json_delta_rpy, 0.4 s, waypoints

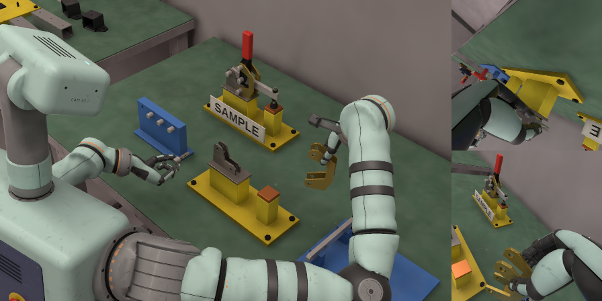R 528 -295 254, -13 31 -94, 97 22 -7, 21, tips 13 21 104, 19 54 105, 4 55 106. L 475 56 100, 98 -19 -7, 21 88 42, 3, tips 13 -28 104, 13 -49 105, 6 -38 52. Base. Camera -344 -616 1034, 64 41 -65, 55 -84 1

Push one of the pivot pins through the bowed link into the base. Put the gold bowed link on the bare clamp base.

{"right": {"position": {"x": 12.6, "y": 134.7, "z": -6.7}, "rotation": {"roll": 0.1, "pitch": 1.7, "yaw": -16.6}, "grip": 0.09, "thumb": {"thumb_x": 5.1, "thumb_y": 37.9, "thumb_z": -18.9}, "index": {"index_x": -2.8, "index_y": -25.1, "index_z": -12.0}, "middle": {"middle_x": -0.2, "middle_y": -14.7, "middle_z": -6.3}}, "left": {"position": {"x": -17.7, "y": -103.7, "z": 2.2}, "rotation": {"roll": -11.6, "pitch": 2.0, "yaw": -0.9}, "grip": 0.01, "thumb": {"thumb_x": 0.9, "thumb_y": -11.3, "thumb_z": -3.4}, "index": {"index_x": 1.8, "index_y": 11.8, "index_z": -4.2}, "middle": {"middle_x": 0.0, "middle_y": 0.0, "middle_z": -0.1}}, "base": {"forward": 0.0, "left": -0.1, "turn_left": 0.0}}
